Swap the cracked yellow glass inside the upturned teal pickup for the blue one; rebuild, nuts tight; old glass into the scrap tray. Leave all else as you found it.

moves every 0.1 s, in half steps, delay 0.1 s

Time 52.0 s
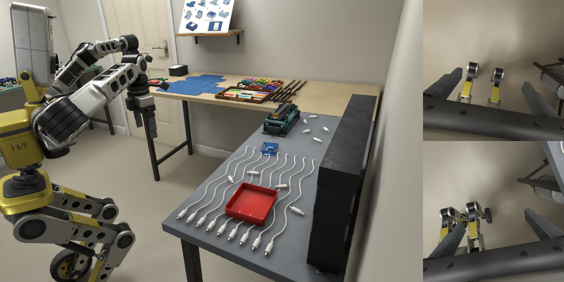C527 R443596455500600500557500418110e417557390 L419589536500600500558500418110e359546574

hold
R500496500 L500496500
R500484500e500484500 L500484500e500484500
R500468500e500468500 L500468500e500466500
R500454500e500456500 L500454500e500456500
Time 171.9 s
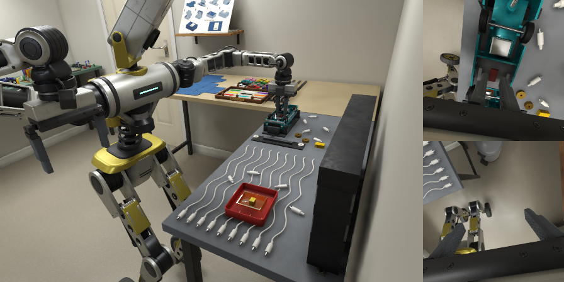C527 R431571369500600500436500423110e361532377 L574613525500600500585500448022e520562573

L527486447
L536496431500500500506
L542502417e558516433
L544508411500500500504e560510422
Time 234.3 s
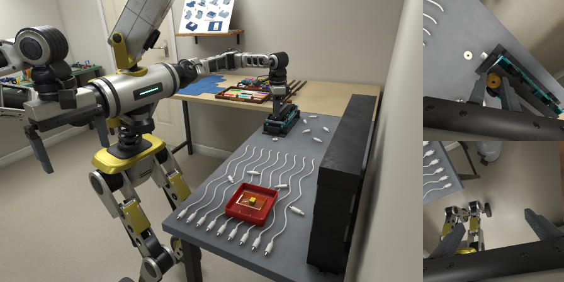C527 R431571369500600500436500423110e361532377 L564611511500600500528500596025e523564571

L500500500500620500500
L500500500500620500500
L500500500500620500500
L500500500500620500500
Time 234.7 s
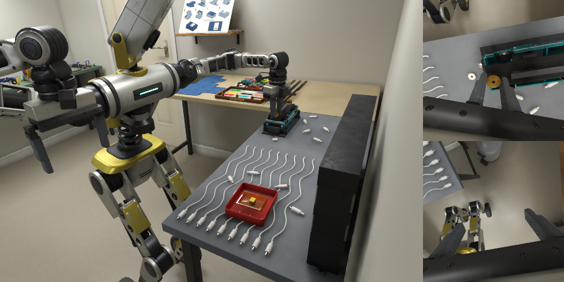C527 R431571369500600500436500423110e361532377 L564611511500600500592500539025e523564571

L500500500500620500500
L500500500500620500500
L500500500500618500500
L500500500500618500500
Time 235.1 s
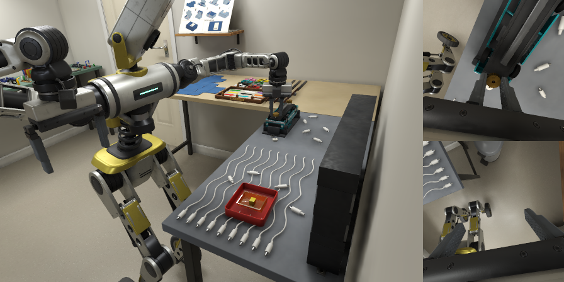C527 R431571369500600500436500423110e361532377 L564611511500600500588500453025e523564570

L500500500500620498500
L500500500500620498500
L500500500500620500500
L500500500500620500500
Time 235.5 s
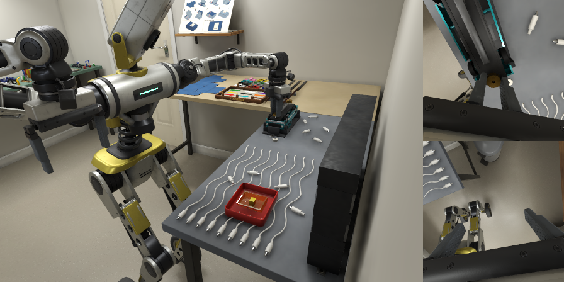C527 R431571369500600500436500423110e361532377 L564612511500600500519500402025e523564571

L500500500500620500500
L500500500500620500500
L500500500500612500500
L500500500500570500500
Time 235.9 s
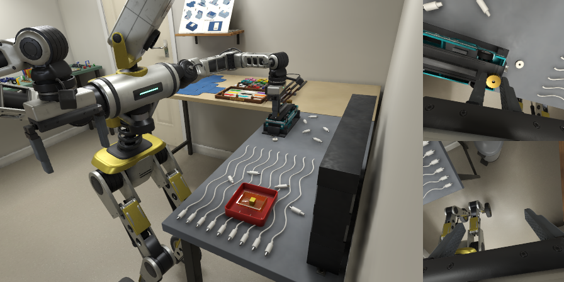C527 R431571369500600500437500423110e361532377 L564612511500600500437500422025e523564571

L500500500500526500500
hold
hold
L500500500500450500510
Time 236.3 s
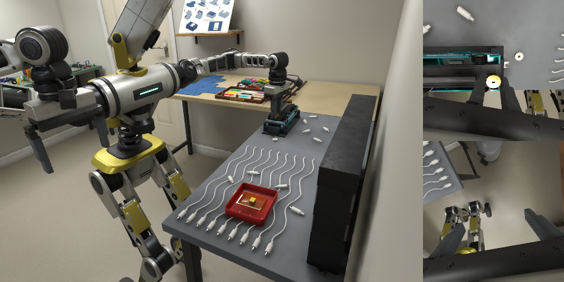C527 R431571369500600500436500423110e361532377 L564612511500600500429500430025e523564571

L500500500500400500508
L500500500500382500500
L500500500500382500500
L500500500500380500500
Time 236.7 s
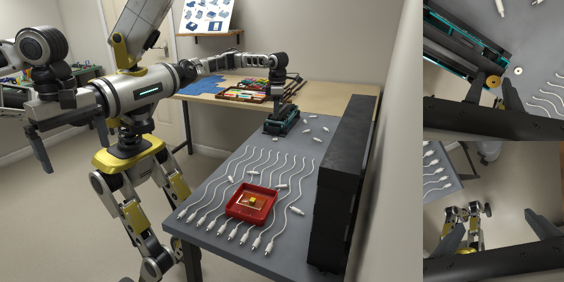C527 R431571369500600500436500423110e361532377 L564611511500600500500500400033e523564571

L500500500500380500500
L500500500500380500500
L500502500500380500500
L500500500500380500500
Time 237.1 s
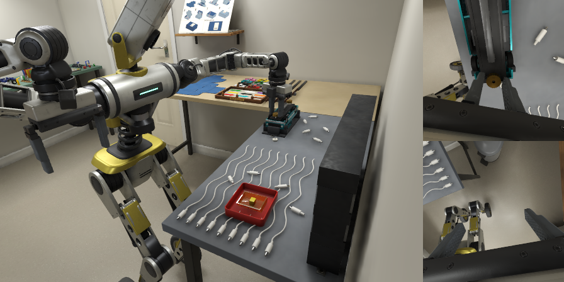C527 R431571369500600500436500423110e361532377 L564612511500600500578500438033e523564571

L500500500498380500500
L502500500498380500500
L500500500500380500500
L500500500500382500500
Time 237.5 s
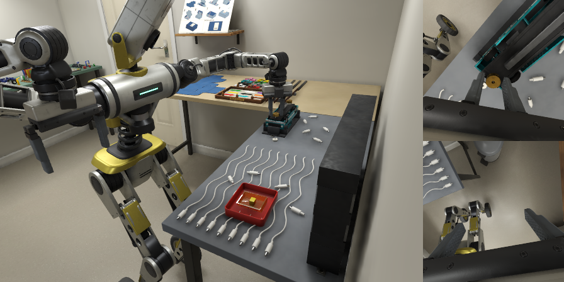C527 R431571369500600500436500423110e361532377 L564612511500600500598500522033e523564571

L500500500500382500500
L500500500500380500500
L500500500500380500500
L500500500500380500500
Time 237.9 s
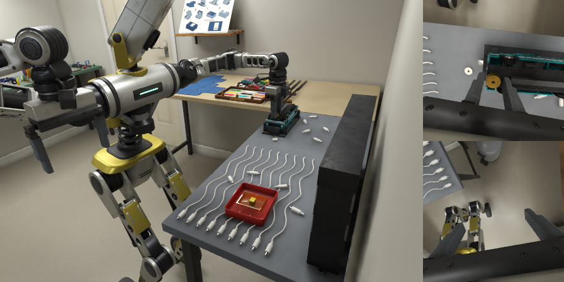C527 R431571369500600500436500423110e361532377 L564612511500600500545500590033e523564571

L500500500500380500500
L500500500500380500500
L500500500500380500500
L500500500500380500500
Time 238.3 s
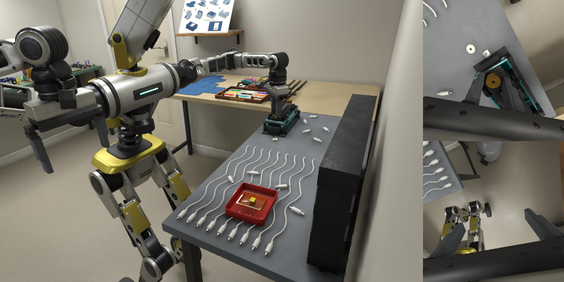C527 R431571369500600500437500423110e361532377 L564612511500600500458500591033e523564571

L500500500500380500500
L500500500500382500500
L500500500500382500500
L500500500500380500500
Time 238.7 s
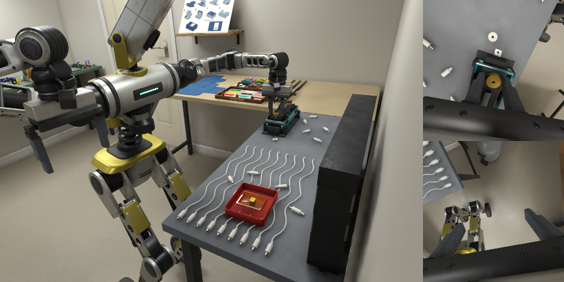C527 R431571369500600500436500423110e361532377 L564612511500600500403500525033e523564571

L500500500500396500487
L500500500500480500500
L500500500500568500500
L500500500500610500500
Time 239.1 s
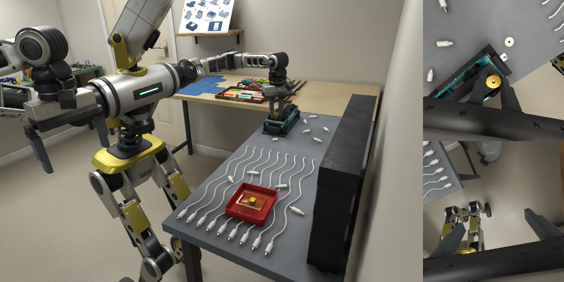C527 R431571369500600500436500423110e361532377 L564612511500600500400500507025e523564571

L500500500500620500500
L500500500500620500500
L500500500500620500500
L500500500500620500500
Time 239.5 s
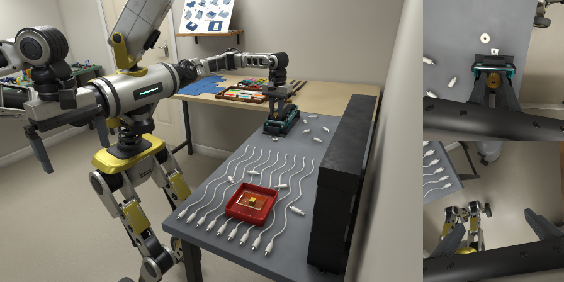C527 R431571369500600500436500423110e361532377 L564612511500600500442500582025e523564571

L500500500500620500500
L500500500500620500500
L500500500500620500500
L500500500500620500500
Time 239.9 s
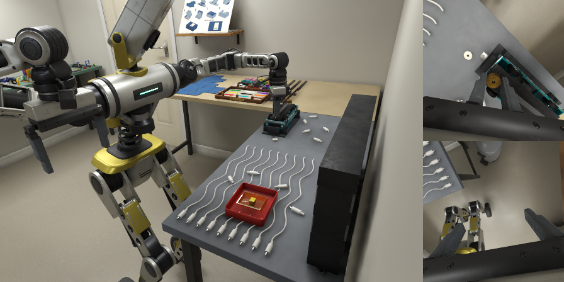C527 R431571369500600500436500423110e361532377 L564612511500600500528500596025e523564571

L500500500500620500500
L500500500500620500500
L500500500500620500500
L500500500500620500500
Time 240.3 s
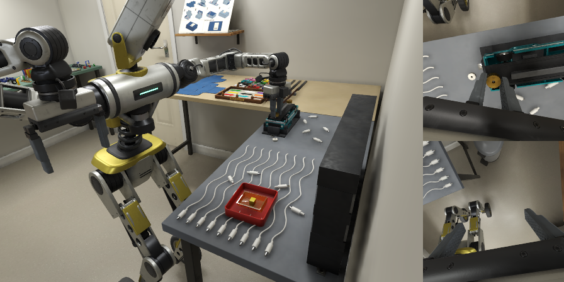C527 R431571369500600500436500423110e361532377 L564612511500600500592500539025e523564570

L500500500500620500500
L500500500500620498500
L500500500500618498500
L500500500500618500500
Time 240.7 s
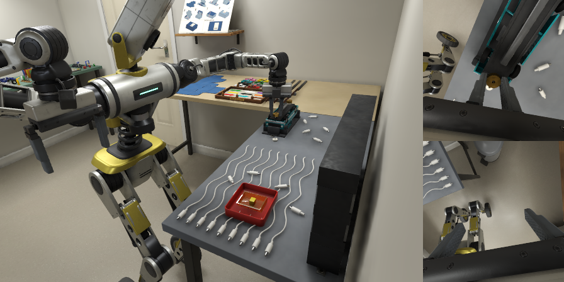C527 R431571369500600500436500423110e361532377 L564612511500600500588500453025e523564571

L500500500500620500500
L500500500500620500500
L500500500500620500500
L500500500500620500500
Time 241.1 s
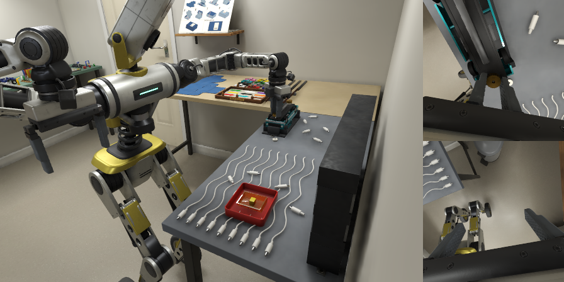C527 R431571369500600500437500423110e361532377 L564612511500600500519500402025e523564571

L500500500500620500500
L500500500500620500500
L500500500500604500510
L500500500500522500508
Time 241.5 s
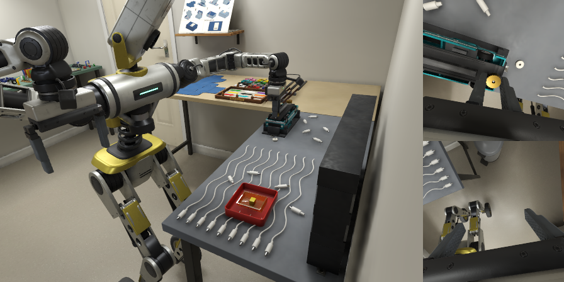C527 R431571369500600500436500423110e361532377 L564612511500600500439500421035e523564571

L500500500500432500500
L500498500500388500500
L500498500500380500500
L500500500500380500500
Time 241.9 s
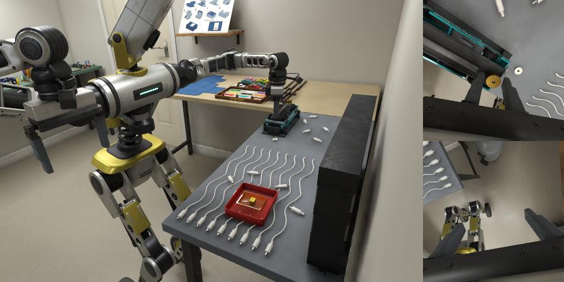C527 R431571369500600500436500423110e361532377 L564612511500600500501500400033e523564571

L500502500500380500500
L500500500500380500500
L500500500500380500500
L500500500500382500500
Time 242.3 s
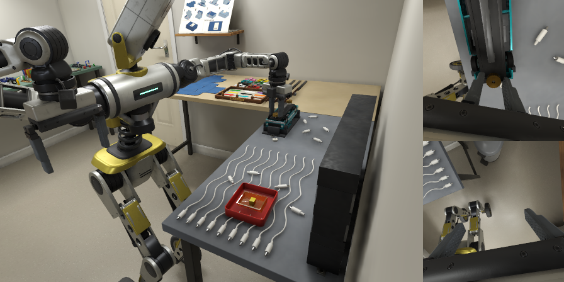C527 R431571369500600500436500423110e361532377 L564612511500600500578500438033e523564571

L500500500500382500500
L500500500500380500500
L500500500500380500500
L500500500500380500500
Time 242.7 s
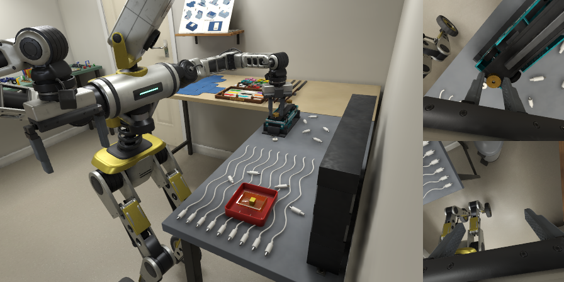C527 R431571369500600500436500423110e361532377 L564612511500600500598500521033e523564571

L500500500500380500500
L500500500500380500500
L500500500500380500500
L500500500500380500500
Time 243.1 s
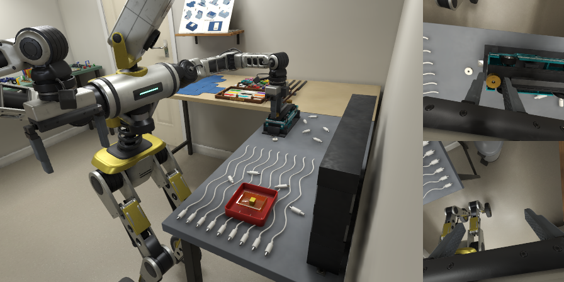C527 R431571369500600500436500423110e361532377 L564612511500600500544500590033e523564571

L500500500500380500500
L500500500500380500500
L500500500500380500500
L500500500500382500500
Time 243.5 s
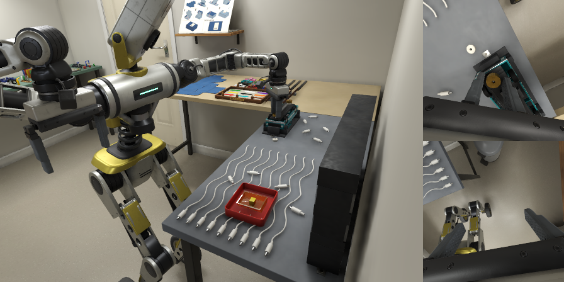C527 R431571369500600500436500423110e361532377 L564612511500600500458500591033e523564571

L500500500500382500500
L500500500500380500500
L500500500500380500500
L500500500500380500500
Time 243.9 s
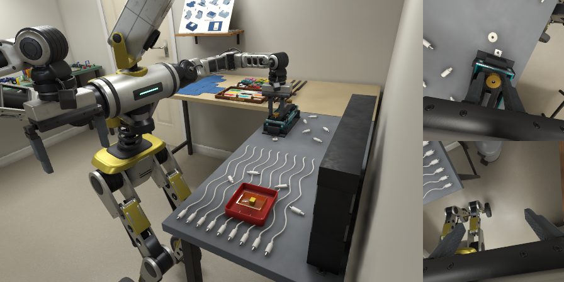C527 R431571369500600500436500423110e361532377 L564612511500600500403500525033e523564571

L500500500500388500500
L500500500500430500500
hold
L500500500500496500500
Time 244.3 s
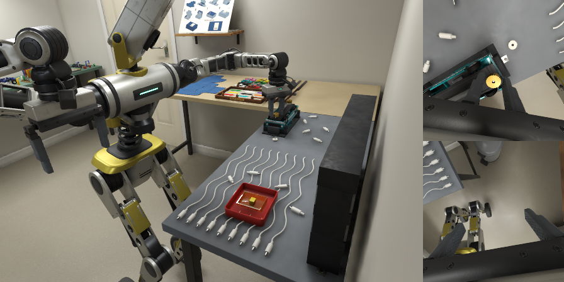C527 R431571369500600500436500423110e361532377 L564612511500600500404500472033e523564571

hold
hold
L500500500500550500487
L500500500500600500500
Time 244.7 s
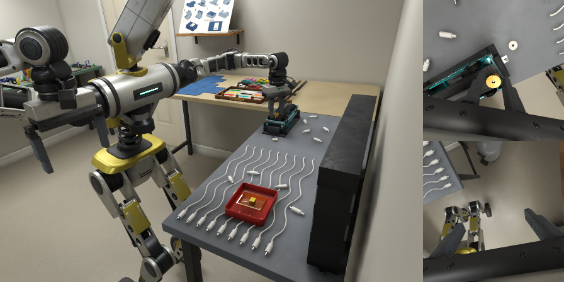C527 R431571369500600500436500423110e361532377 L564612511500600500401500485033e523564571

L500500500500618500500
L500500500500620500500
L500500500500620500500
L500500500500620500500
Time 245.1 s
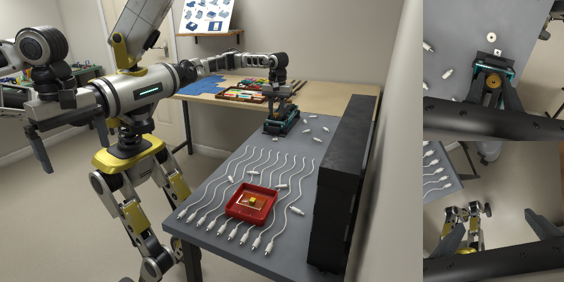C527 R431571369500600500436500423110e361532377 L564612511500600500426500567025e523564571

L500500500500620500500
L500500500500618500500
L500500500500618500494
L500500500500620498500
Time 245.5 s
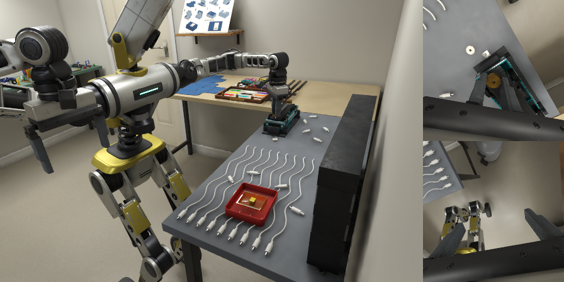C527 R431571369500600500436500423110e361532377 L564612511500600500505500600025e523564571

L500500500500620498500
L500500500500620500500
L500500500500620500500
L500500500500620500500
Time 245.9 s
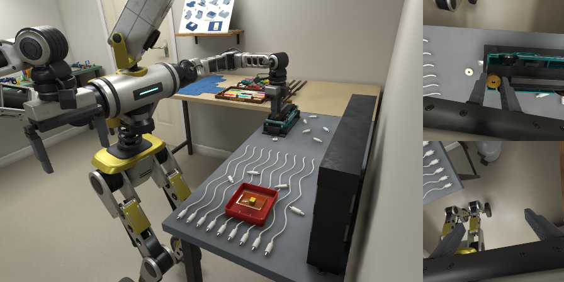C527 R431571369500600500437500423110e361532377 L564612511500600500581500558025e523564571

L500500500500620500500
L500500500500620500500
L500500500500620500500
L500500500500620500500
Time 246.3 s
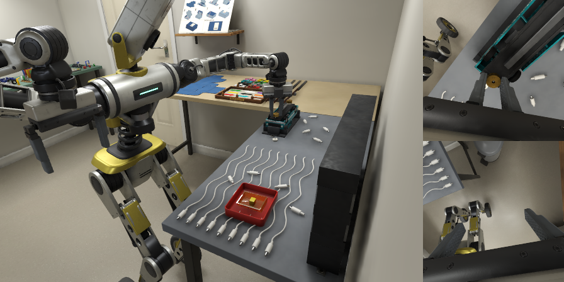C527 R431571369500600500436500423110e361532377 L564612511500600500596500473025e523564571

L500500500500620498500
L500500500500620498500
L500500500500620500500
L500500500500620500500
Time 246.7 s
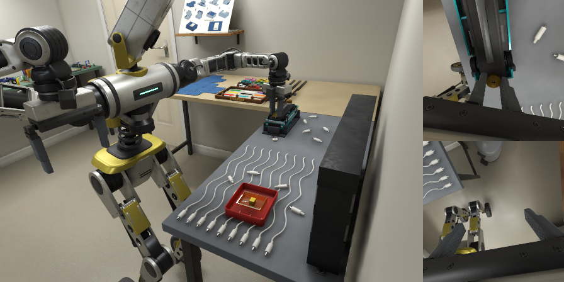C527 R431571369500600500436500423110e361532377 L564612511500600500540500408025e523564571

L500500500500620500500
L500500500500620500500
L500500500500620500500
L500500500500604500510
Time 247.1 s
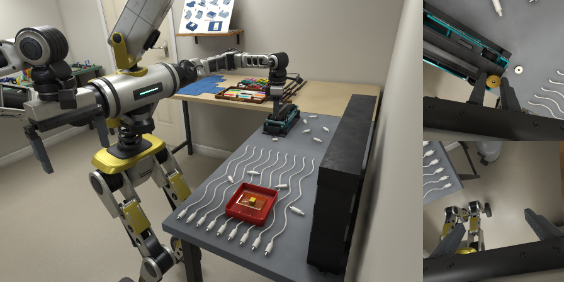C527 R431571369500600500436500423110e361532377 L564612511500600500454500411025e523564571

L500500500500520500508
L500500500500432500500
L500500500500388500500
L500500500500380500500
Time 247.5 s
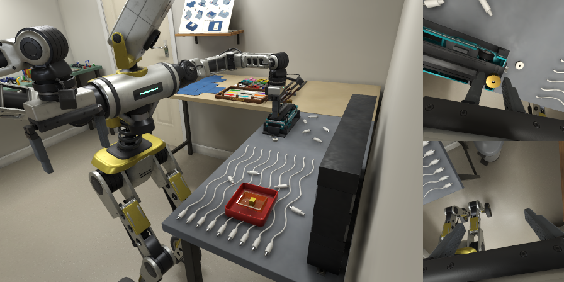C527 R431571369500600500436500423110e361532377 L564612511500600500478500402033e523564571

L500500500500380500500
L500500500500380500500
L500500500500380500500
L500500500500380500500
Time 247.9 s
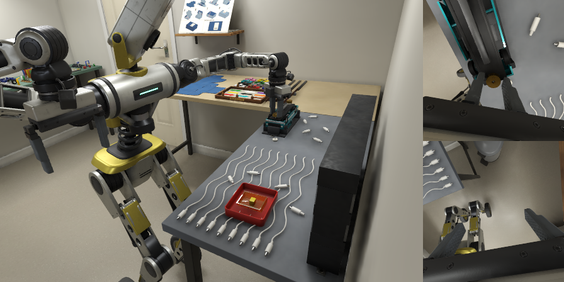C527 R431571369500600500436500423110e361532377 L564612511500600500563500422033e523564571

L500500500500382500500
L500500500500382500500
L500500500500380500500
L502500500500380500500
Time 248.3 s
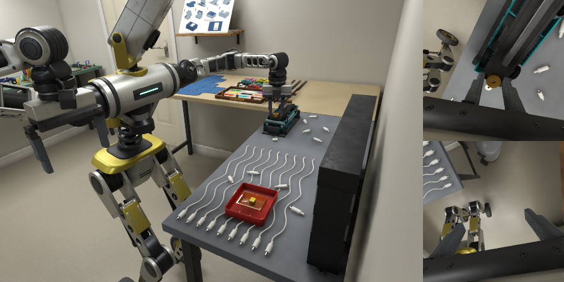C527 R431571369500600500436500423110e361532377 L564612511500600500600500499033e523564571

L502500500500380500500
L500500500500380500500
L500500500500380500500
L500500500500380500500
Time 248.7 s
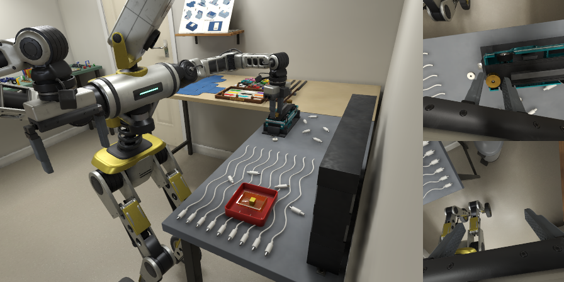C527 R431571369500600500436500423110e361532377 L564612511500600500563500577033e524565570

L500500500500380500500
L500500500500380500500
L500500500500380500500
L500500500500380500500
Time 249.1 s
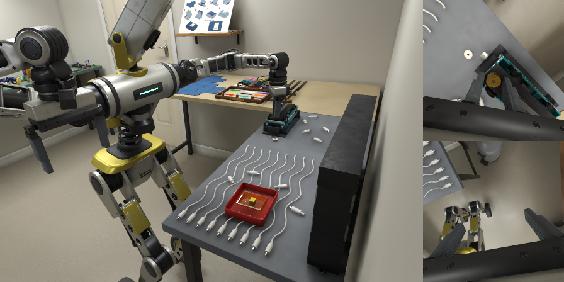C527 R431571369500600500436500423110e361532377 L564612511500600500479500598033e523565570

L500500500500382500500
L500500500500382500500
L500500500500380500500
L500500500500380500500
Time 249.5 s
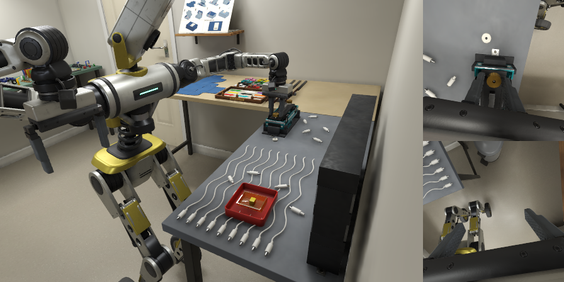C527 R431571369500600500436500423110e361532377 L564612511500600500411500546033e523564571

L500500500500380500500
L500500500500388500500
L498500500500430500500
hold
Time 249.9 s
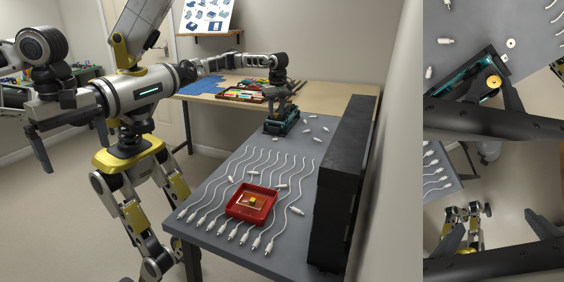C527 R431571369500600500436500423110e361532377 L564612511501600500404500473033e523564571

L500500500500496500500
hold
hold
L500500500500546500467
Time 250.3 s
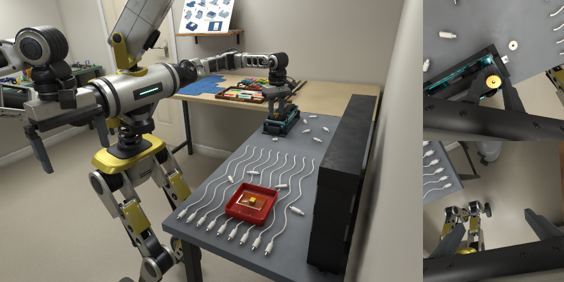C527 R431571369500600500436500423110e361532377 L564612511501600500404500471033e523564571

L500500500500590500500
L500500500500606500500
L500502500500606500500
L500500500500606500500
